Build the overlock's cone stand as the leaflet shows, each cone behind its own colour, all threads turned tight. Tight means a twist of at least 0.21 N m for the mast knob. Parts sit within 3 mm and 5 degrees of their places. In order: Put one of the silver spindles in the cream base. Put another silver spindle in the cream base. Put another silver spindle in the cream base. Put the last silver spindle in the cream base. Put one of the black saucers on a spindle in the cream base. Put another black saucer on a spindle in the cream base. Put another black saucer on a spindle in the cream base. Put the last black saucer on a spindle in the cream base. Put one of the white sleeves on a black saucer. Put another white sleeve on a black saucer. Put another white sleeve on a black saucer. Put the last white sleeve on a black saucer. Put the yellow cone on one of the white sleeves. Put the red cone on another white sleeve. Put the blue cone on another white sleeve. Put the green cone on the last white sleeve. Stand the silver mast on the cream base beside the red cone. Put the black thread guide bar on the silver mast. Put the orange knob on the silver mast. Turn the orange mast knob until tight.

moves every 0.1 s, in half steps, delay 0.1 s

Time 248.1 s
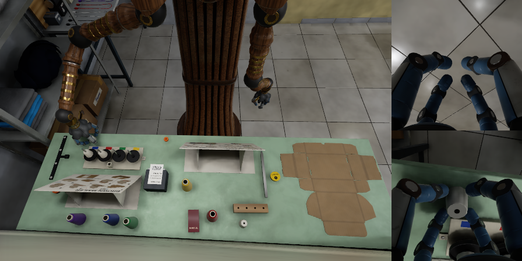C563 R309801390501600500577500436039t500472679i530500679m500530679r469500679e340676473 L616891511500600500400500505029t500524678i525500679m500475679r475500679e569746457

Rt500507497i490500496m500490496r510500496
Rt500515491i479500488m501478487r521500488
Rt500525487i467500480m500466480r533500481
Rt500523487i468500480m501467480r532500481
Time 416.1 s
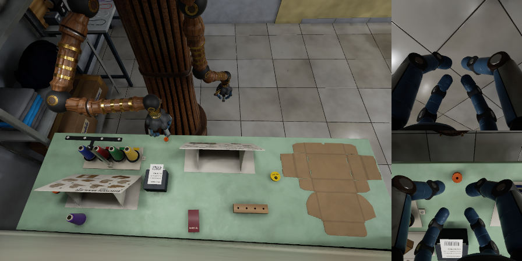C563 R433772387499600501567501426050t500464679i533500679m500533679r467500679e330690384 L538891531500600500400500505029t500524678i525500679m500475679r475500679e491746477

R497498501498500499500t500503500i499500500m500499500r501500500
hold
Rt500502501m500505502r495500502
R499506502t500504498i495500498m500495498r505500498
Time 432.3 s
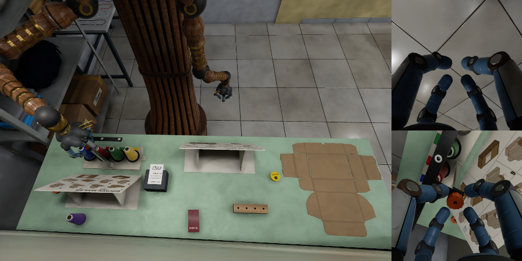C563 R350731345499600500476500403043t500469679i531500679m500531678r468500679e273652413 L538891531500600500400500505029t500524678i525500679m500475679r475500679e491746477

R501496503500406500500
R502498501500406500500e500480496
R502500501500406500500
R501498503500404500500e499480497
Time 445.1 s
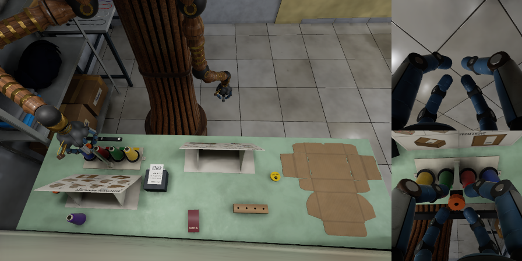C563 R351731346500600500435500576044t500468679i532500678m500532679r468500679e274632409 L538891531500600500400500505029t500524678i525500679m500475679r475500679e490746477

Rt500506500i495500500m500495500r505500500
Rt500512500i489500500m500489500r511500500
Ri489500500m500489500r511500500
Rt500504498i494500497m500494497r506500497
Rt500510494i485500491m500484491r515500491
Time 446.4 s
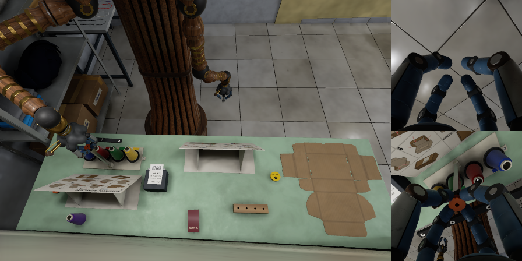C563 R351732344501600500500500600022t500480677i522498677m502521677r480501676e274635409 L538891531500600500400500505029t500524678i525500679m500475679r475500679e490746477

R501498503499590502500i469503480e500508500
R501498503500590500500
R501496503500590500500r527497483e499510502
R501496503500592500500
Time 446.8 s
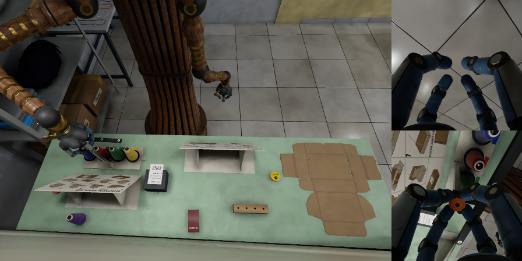C563 R351732345500600500565500576022t500480677i522498677m502521677r480501676e273637410 L538891531500600500400500505029t500524678i525500679m500475679r475500679e491746477

R504498502500592500500e500510500
R504498502500592500500
R502496501501594503500
R501496503502596501500e503512497
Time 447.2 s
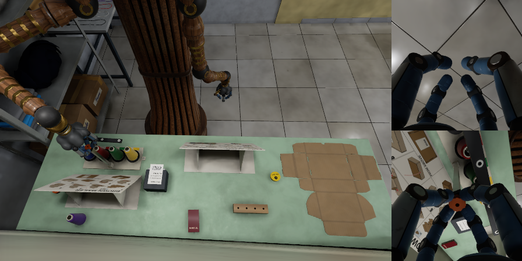C563 R351732344500600500599500514022t500480677i522498677m502521677r480501676e273640410 L538891531500600500400500505029t500524678i525500679m500475679r475500679e490746477

R501498503500594500500i469504480m496470481r527496483
R501498503500594500500e498516504
R501496503500596500500
R501496503500596500500e503512499
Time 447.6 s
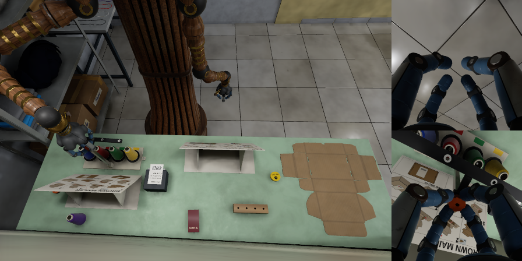C563 R351732344500600500583500444022t500480677i521499677m501521677r480500676e273644411 L538891531500600500400500505029t500524678i525500679m500475679r475500679e491746477

R501498503500594500500
R501498503500594500500
R503496503502594501500e503516499
R504496502500594500500
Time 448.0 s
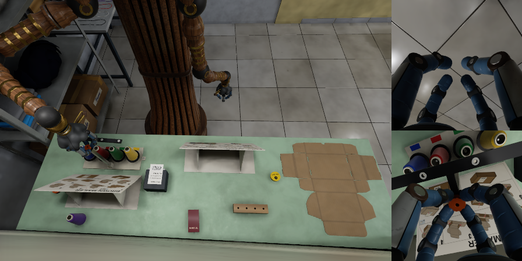C563 R351732345500600500524500403022t500480677i521499677m501521677r480500676e273647412 L538891531500600500400500505029t500524678i525500679m500475679r475500679e491746477

R502498501500594500500
R501498503500596500500e501520503
R501498503500596500500
R501496503500594500500e504520502
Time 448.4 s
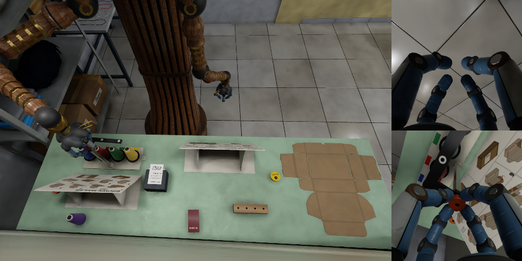C563 R351732344500600500453500412022t500480677i521499677m501521677r480500676e273652413 L538891531500600500400500505029t500524678i525500679m500475679r475500679e490746477

R501496503500594500500t501521486i470504480r527496483
R504498502500594500500e504522502
R503498503500594500500
R503498503500594500500e505526502
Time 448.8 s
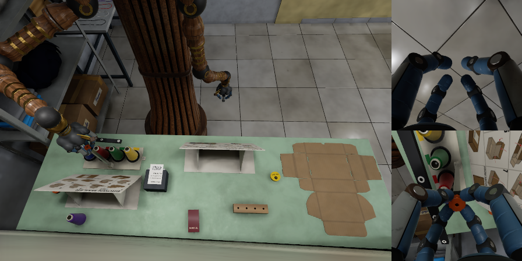C563 R351732344500600500406500466022t500480677i521500677m500521677r480500676e273658414 L538891531500600500400500505029t500524678i525500679m500475679r475500679e491746477

R501498503500596500500
R502498501500596500500e505526504
R502496501500576500500
R501496503500538500500
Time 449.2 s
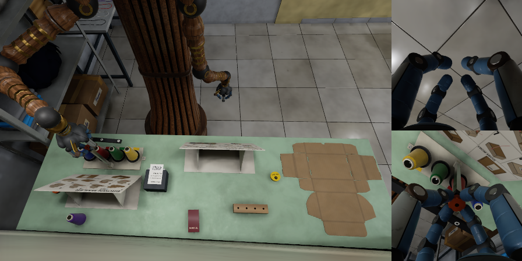C563 R351732344500600500404500528022t500480677i521500677m500521677r480500676e274662415 L538891531500600500400500505029t500524678i525500679m500475679r475500679e491746477

hold
Rt501519488i472503482m497472482r524496485
Rt501514492i479503488m497479488r517495491
Rt500508496i488502494m498488494r510497495
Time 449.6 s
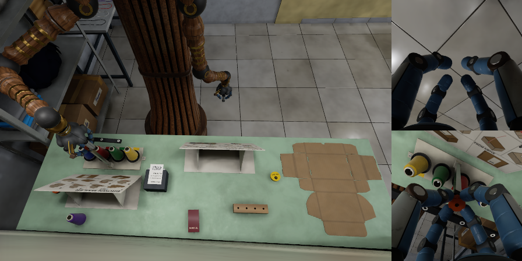C563 R351732345501600501407500537022t500480677i521500677m500521677r480499676e274664415 L538891531500600500400500505029t500524678i525500679m500475679r475500679e491746477

Rt500501500i499500500m500499500r501500500
Rt500500499i501500500m501501500r500501500
Rt500499499i501500499m501501499r499501499
Rt500499499i501500499m500501499r499500499
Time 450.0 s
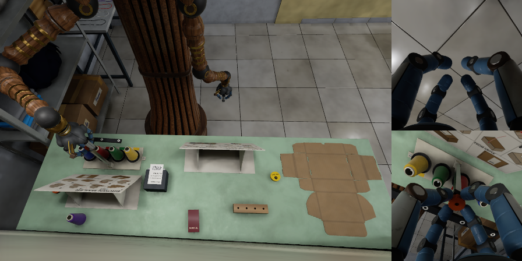C563 R351732345501600501407500537027t500477678i524499678m500524678r477500678e274664415 L538891531500600500400500505029t500524678i525500679m500475679r475500679e491746477

Rt500498499i502500499m500502499r498500499
Rt500493500i507500500m500506500r494500500
Rt500493501i507501501m500507501r493500501
Rm500506502r494500502
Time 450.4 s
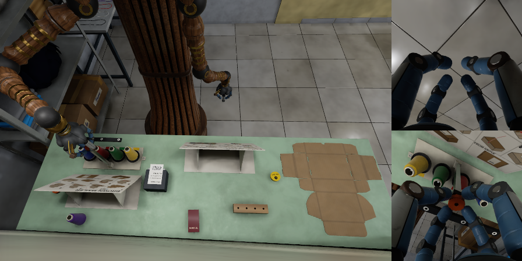C563 R351731345501600500407500537034t500473677i527499677m500527677r474500677e274664415 L538891531500600500400500505029t500524678i525500679m500475679r475500679e491746477

Rt500497502i503501502r496500502
R503500503499492502500t500498501
R503500508499478502500i501500501
R502498510500456500500e496484498
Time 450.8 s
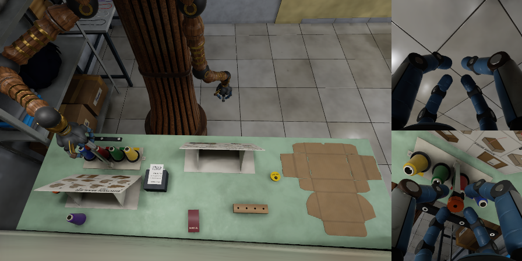C563 R351732345500600500404500529043t500468679i532500679m500531679r469500679e274663415 L538891531500600500400500505029t500524678i525500679m500475679r475500679e491746477

R501498507500430500500e495476498
R501498503500412500500
R502498501500406500500e496472494
R502498501501404498500
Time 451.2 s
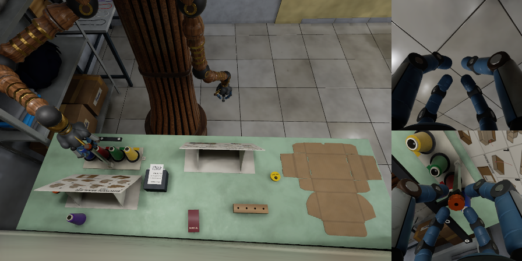C563 R351732346500600500403500476044t500468679i532500679m500531679r469500679e273659415 L538891531500600500400500505029t500524678i525500679m500475679r475500679e491746477

R501496503500404500500e499474493
R501498503500406500500
R501498503500406500500e498474495
R501498503500406500500
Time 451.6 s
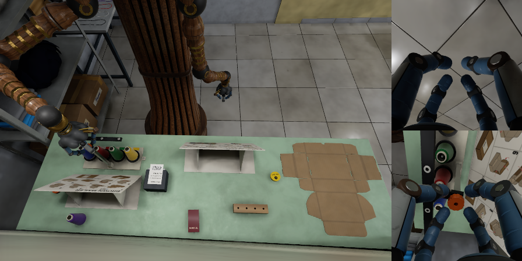C563 R351732346500600500444500417044t500468679i532500679m500531679r469500679e273653413 L538891531500600500400500505029t500524678i525500679m500475679r475500679e491746477

R502498501500406500500e501478494
R502498501501406498500
R501498503501404498500e500476496
R501498503500404500500
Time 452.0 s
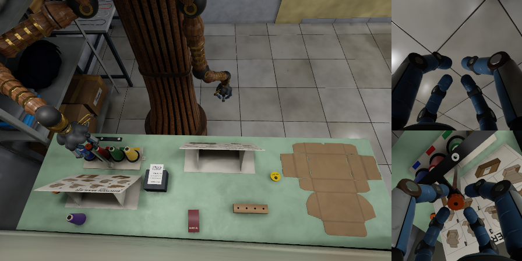C563 R351732346500600500524500403044t500468679i532500679m500531679r469500679e272647412 L538891531500600500400500505029t500524678i525500679m500475679r475500679e491746477

R502498501500406500500
R501498503500406500500e502484495
R501498503500406500500
R501498503500406500500e499480497
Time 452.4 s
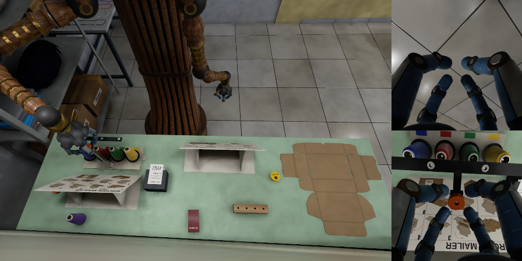C563 R351732346500600500583500444044t500468679i532500679m500531679r469500679e273643411 L538891531500600500400500505029t500524678i525500679m500475679r475500679e491746477

R501498503498406499500
R501496503498406499500e502480496
R501498503500408500500
R501498503499410502500
